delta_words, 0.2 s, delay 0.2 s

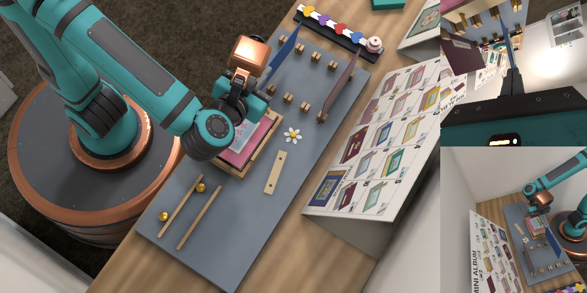R 42 966 559, 51 33 79, -82 -9 57, 0. Base. Camera 1140, -5 93 37, 100 5 0

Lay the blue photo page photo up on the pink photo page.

R left 25 up 18 near 57 tipaway 9 cw 3 tipleft 19 close 1 B500500500
